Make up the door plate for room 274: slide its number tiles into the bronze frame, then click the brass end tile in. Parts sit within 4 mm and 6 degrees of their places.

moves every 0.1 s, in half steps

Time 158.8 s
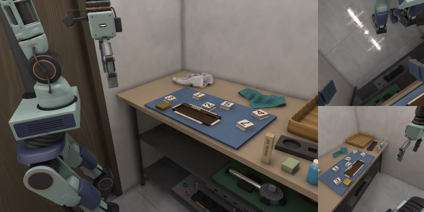C526 R463548403501600500471500596138e385458441

hold
hold
Re494502488
Re490504481
hold
hold
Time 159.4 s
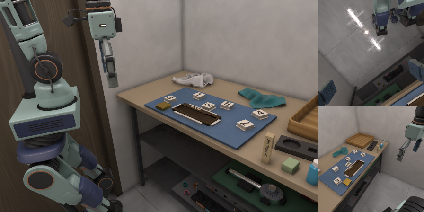C526 R463548403501600500471500596138e384459438

hold
B501499500
B504496500
B509491500
B514485500
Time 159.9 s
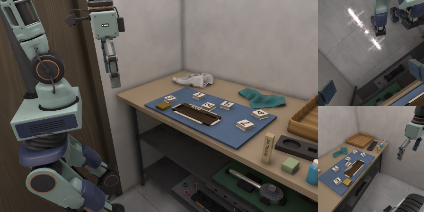C526 R466548402501600500471500596138e386459437

B519480500
B523476500
B527472500
B530469500
B533466500
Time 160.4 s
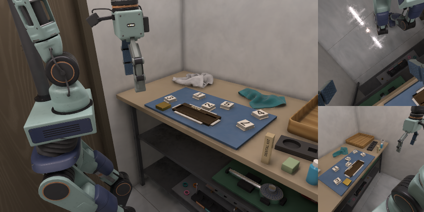C526 R484548392501600500471500596138e403459428

B534464500
B534464500
B534464500
B534464500
B533466500
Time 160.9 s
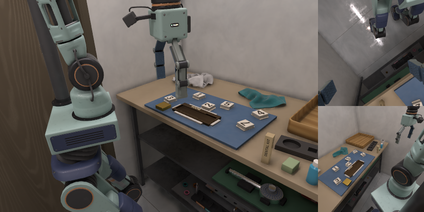C526 R508548378501600500471500596138e426459415

B530469501
B526473501
B523476500
B519480500
B514485500
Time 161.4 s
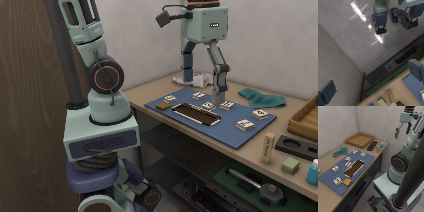C526 R524548369501600500471500596138e444459405

B510490500
hold
hold
hold
hold
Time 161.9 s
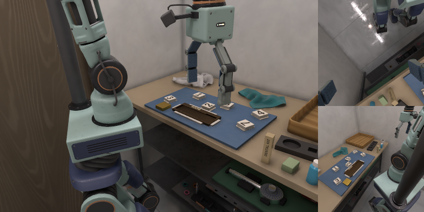C526 R526548368501600500471500596138e447459403

hold
hold
R519506515500498500460
R544512530500494500460
R565518549500492500460
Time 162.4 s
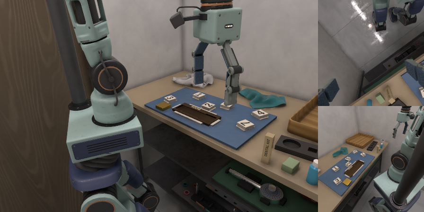C526 R532550373501600500469500595124e451458405

R574524564500490500460
R576526574500490500460
R574528580500490500472
R567528585500490498500
R560528587500490498500
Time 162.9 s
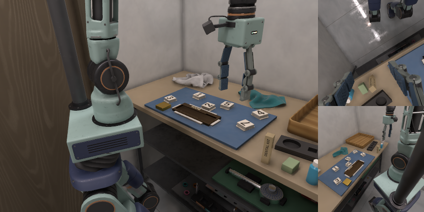C526 R551557394500600500460500592076e470458414

R555528594500490498500
R550528597500490498500
R541528599500490498500
R535530598500490498500
R529532601502490498500
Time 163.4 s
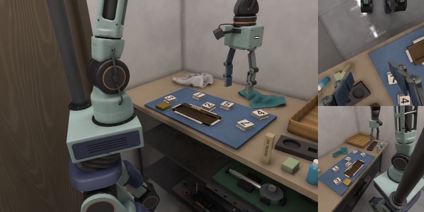C526 R563565421500600499451501587076e481461424

R526532604502490498500
R518532604502492500500
R511534605500492500500e522516548
R507536606500492498500
R501538603500492498500
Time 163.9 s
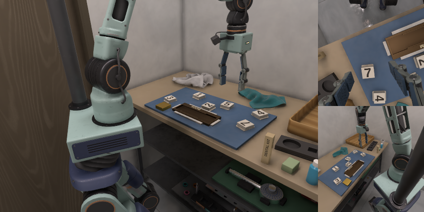C526 R567575450500600499445501583076e489465436

R496538602502492498500
R491540605502492500500
R485544603502492500500
R482546598500492498500
R477550595500492498500
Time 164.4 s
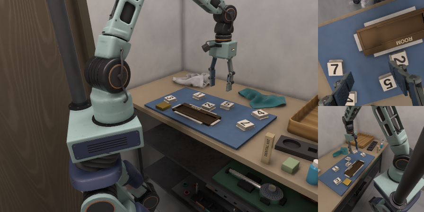C526 R563587478500600499438501579076e493471448

R471554592502492500500
R469562585502494500500e505532552
R472564578502494498500e502534554
R474566562
R480564543500496500500
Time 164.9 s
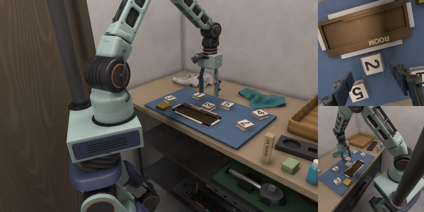C526 R556604498500600500435500576076e494480462

R488556524
R495540511
R500520502
R500506500
hold
hold
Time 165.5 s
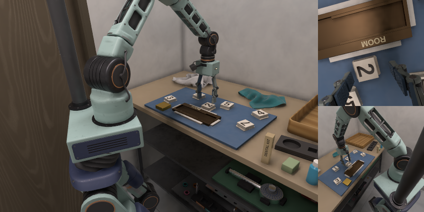C526 R554611500500600500434500575076e496484467

R503504497
R506510493
R508514490502502500500
R510516490
R508518494500502500500
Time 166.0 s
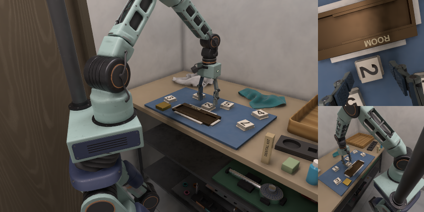C526 R556614498500600501435500576076e499486466

R502518498500500500494
R500516500500500500500
R500512498500500500460
R500506500500500500464
R500502500
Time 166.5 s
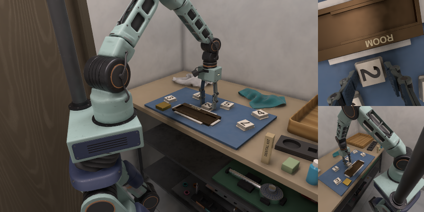C526 R556618498500600500435500576050e500487467

hold
hold
R499482496500506500500
R498464489500516500500
R495458478500532500500
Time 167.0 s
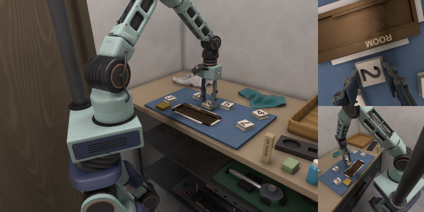C526 R556614497500600501439500579047e499485466

R491462467500550500500
R490468455498570500500
R486476446498582500500
R485486441500588500500
R485494441500590500500e475488501
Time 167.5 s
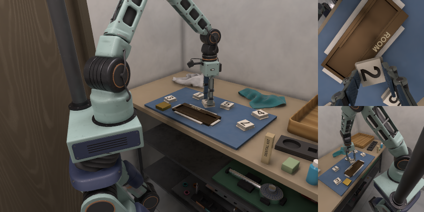C526 R553606484501600501501499600047e491478462

R486502442500590502500
R486508446498586502500
R489514450498572502500
R490518461498560500500
R494522474498542500500
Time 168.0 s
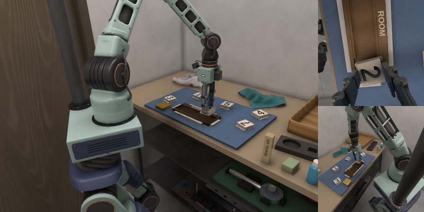C526 R550609470500600500568500573047e488477463

R495520485498524500500
R498514491500510500500
hold
hold
hold
hold
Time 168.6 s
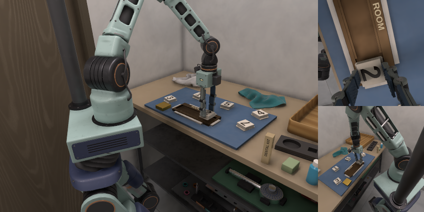C526 R549612468500600500576500565047e489478464

R502506502
R503514503500502500500
R503518503
R502518502
R500514500
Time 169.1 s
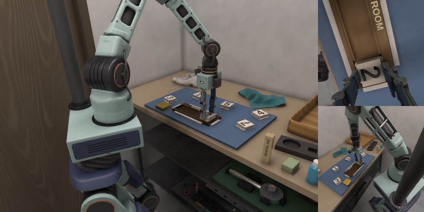C526 R550615469500600500576500565047e491480465

R498514500
hold
R500514502
hold
hold
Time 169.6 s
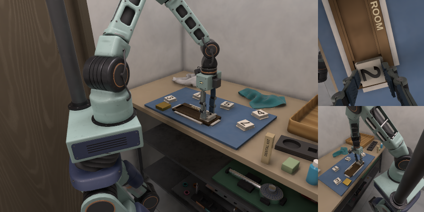C526 R550615469501600501576498565047e491480465

R498504500
R498496500
R498494500
R498496500500498500500
R498504500
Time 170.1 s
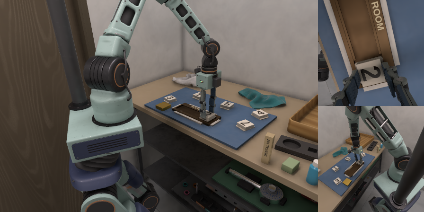C526 R549614469500600500576500565047e490479465

R500512500
R500514500
R500510500
hold
hold
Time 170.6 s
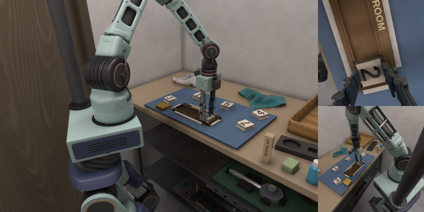C526 R549617469500600500576500565047e491480465

hold
R494500509
R486500517
R475500531
R463500545
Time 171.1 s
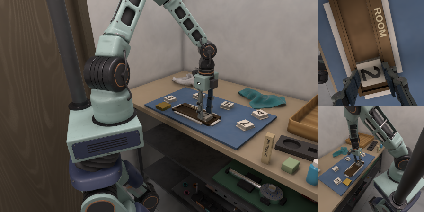C526 R546617473500600500576500565047e489480467

R452500557e455502525
R444500565e449504525
R439500570e450502524
R441500569e454502520
R450500560e462504516
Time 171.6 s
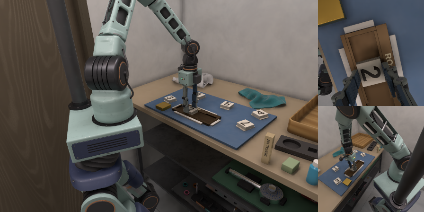C526 R531617490500600500576500565047e476481473

R460502550e469506511
R471500537e480504508
R480500524
R489500512
hold
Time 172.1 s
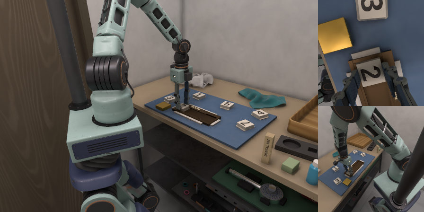C526 R524617499500600500576500565047e470481475

hold
R500500502500500500511
hold
hold
R500502498
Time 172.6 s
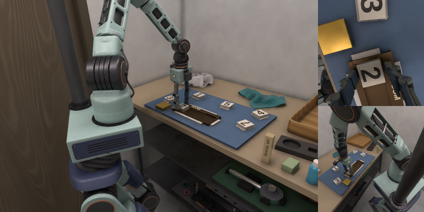C526 R524617499501600500576500565058e470482475

R505490495500500502518
R513472489500502500500
R532458474500504500500
R553458457500506500500
R570466446500508500500
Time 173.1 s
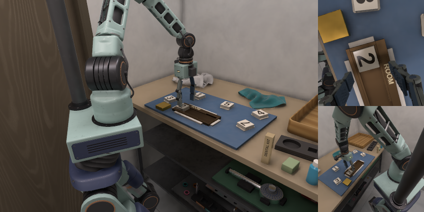C526 R531609494500600500578500563076e472478471

R577474439500510500500
R580484436500510500500
R582490434500510500500
R582494436500510500500
R582498436500510500500
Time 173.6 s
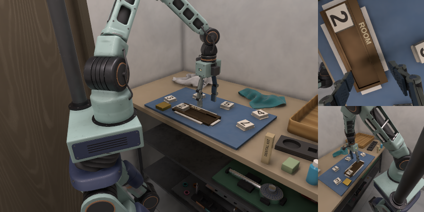C526 R553605476500600501583500555076e485479466

R582502434500510500500
R582506434498510500500e561528495
R582510436498510498500e561532495
R579514440500508498500e561534491
R572518442500508498500
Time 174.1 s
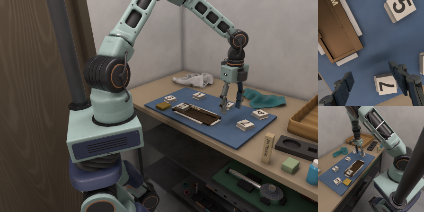C526 R575607459499600500588500548076e503487464

R560524452500508498500
R545526465
R527526479500504498500
R515520489
R505510495
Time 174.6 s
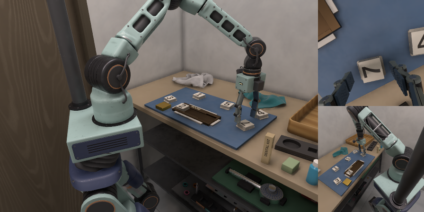C526 R586613450500600501590500544076e514494462

hold
hold
hold
R500512500500502500500
R500522500500506500494
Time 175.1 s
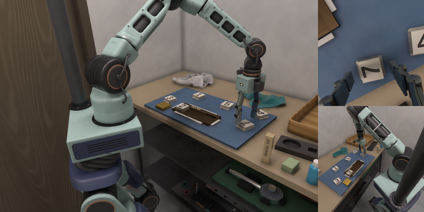C526 R586614450500600501590499543076e514494462

R500522500
R500512500500502500460
R500506500500500500465
R500504500
hold
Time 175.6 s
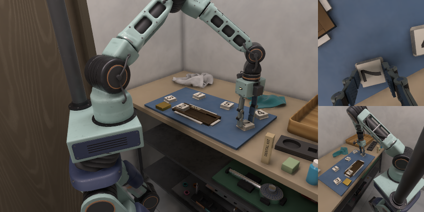C526 R586618450500600501591500541047e515496462

hold
R496484501500490500500
R491468504500476500500
R484460509500456500500
R477466513500434500500
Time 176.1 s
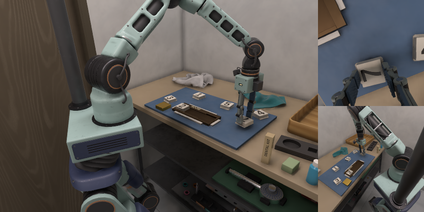C526 R584612451500600500582499557047e512491460

R470472516500418500500
R465476517500406500500
R463482518500400502500e478468479
R463488518500398502500
R465492521500400502500
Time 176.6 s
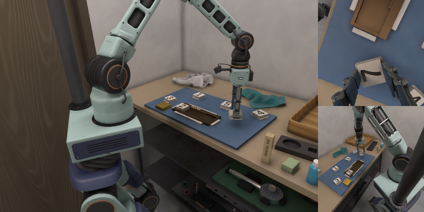C526 R574607456500600500509500600047e506481454

R463494518500400500500
R463496518502400500500
R463498518502398500500
R465500519500398502500
R465502519500400502500
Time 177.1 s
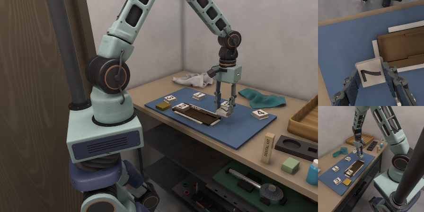C526 R565606461500600500424500565047e502475446

R463502520500398502500e489488483
R463506518502400500500e491488486
R463508520502398500500
R465512519502404500500
R468514515500412500500
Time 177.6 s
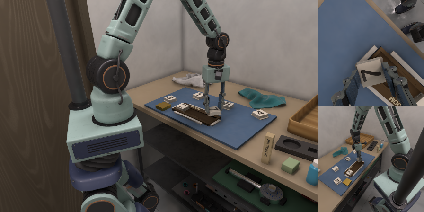C526 R555608466500600500403500476047e501472441

R472516514500422500500
R481518512500444500500
R488520506500466500500
R493514503500484502500
hold
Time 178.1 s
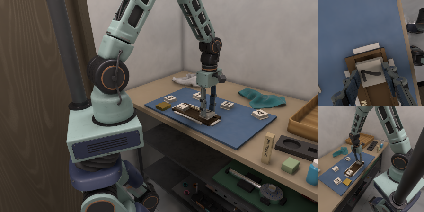C526 R550612469500600500424500435047e503473440

hold
hold
R501502496
R503506495
R503514495
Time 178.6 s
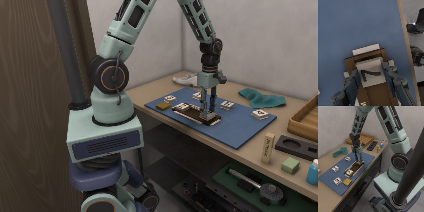C526 R550613468500600500424500436047e504474440

R500520498
R498516500500498498500
R500510500
R500504500
hold
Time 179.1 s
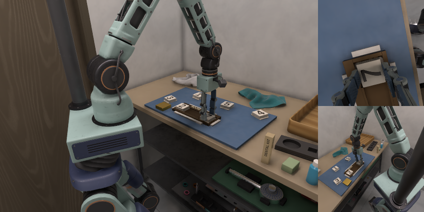C526 R550617468500600500424500435047e506475441

hold
R494500509
R486500517
R472500533
R461500547
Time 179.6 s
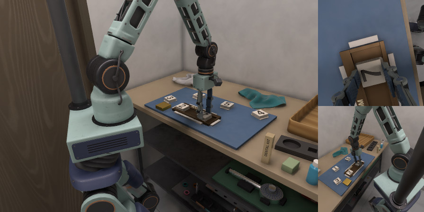C526 R546617473501600500424500435047e504475443

R455500555
R452500559
R455500553
R464500541
R475500529
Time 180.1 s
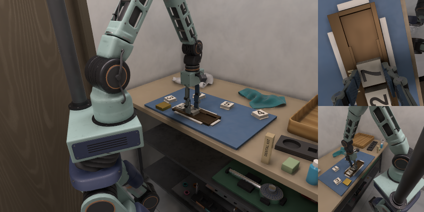C526 R534617487501600500424500435047e498475451

R483500521
R492500510
hold
hold
R500500502500500500511
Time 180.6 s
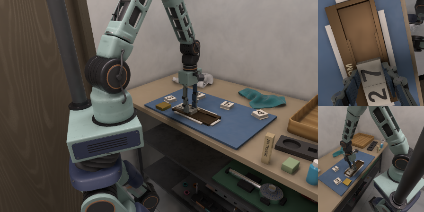C526 R533617489500600500424500435047e497475452

hold
hold
R500500498
R505490497500504500518
R515472495500510500500
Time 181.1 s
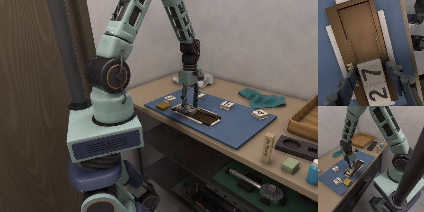C526 R533615489501600500423500437069e497475452

R535462491500524500500e490490488
R556460488500540500500e498496491
R577466485500554500500e511504496
R597474479500568500500e524514501
R604482474500574500500e535524508
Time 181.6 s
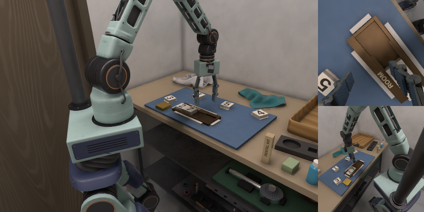C526 R553606484500600500402500480076e498475450

R606488475500576500500e540530513
R608494475500576500500
R610498474500578498500
R608504475500576498500
R610506476498578498500
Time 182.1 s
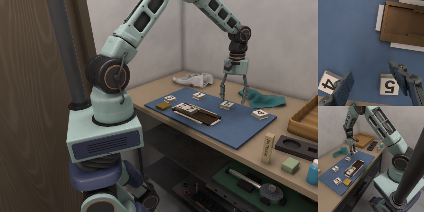C526 R583605477499600500414499550076e511486453

R606512475498574498500
R599516477500570498500
R587520479500562498500
R571524483500550498500
R551524491500536498500
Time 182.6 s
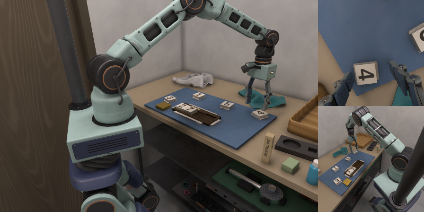C526 R606610472499600500455500589076e526504455

R533526491500524498500
R515520497500510498500
R506510499
R502502500500500498500
hold
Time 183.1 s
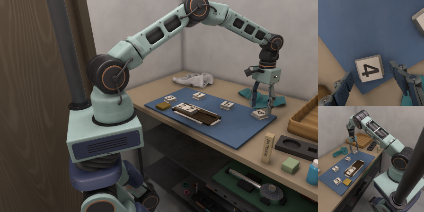C526 R609614471500600500462500592076e530510455

hold
R498510498500504500500
R499520496500508500494
R499520496
R500514498500502500460
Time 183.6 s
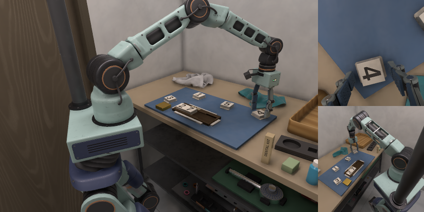C526 R609617470500600500465500594068e530511455

R500508500
hold
hold
hold
R492478500500504500500
